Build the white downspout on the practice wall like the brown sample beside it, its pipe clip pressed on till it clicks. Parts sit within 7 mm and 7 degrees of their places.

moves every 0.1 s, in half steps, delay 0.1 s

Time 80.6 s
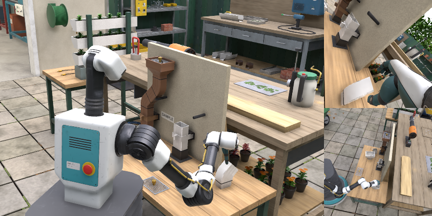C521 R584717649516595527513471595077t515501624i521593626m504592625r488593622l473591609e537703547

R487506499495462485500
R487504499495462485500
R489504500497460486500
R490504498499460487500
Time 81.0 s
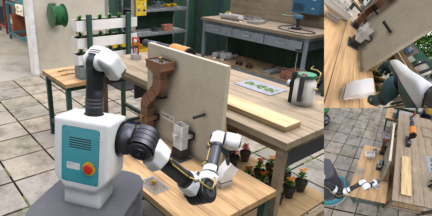C521 R582719649518594528485474595077t515501624i521593626m504592625r488593622l473591609e539701547

R491504496499460487500
R491502496500462485500
R493502497500462485500
R493500497502464486500
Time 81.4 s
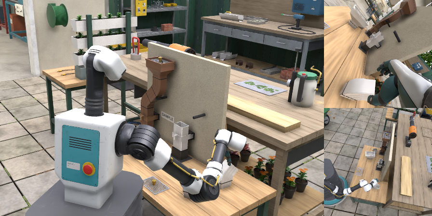C521 R581720649519593533458478588077t515501624i521593626m504592625r488593622l473591609e542698547

R495500496503470488500
R497498497501478492500
R497498497500488496500
R498496499501494498500
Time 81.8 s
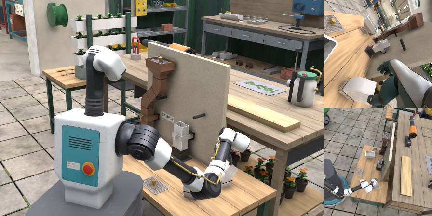C521 R580721649519591537441480578077t515501624i521593626m504592625r488593622l473591609e544696549

hold
hold
hold
R506522502
R514548508498498499500
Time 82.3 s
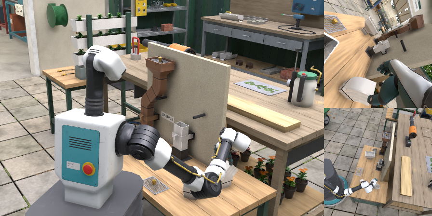C521 R580721649519591538439480577077t515501624i521593626m504592625r488593622l473591609e544696549

R519566512
R521564513t500505500i500496500m500496500r500495500l499500500
R518556509
R512540507i500496500m500496500
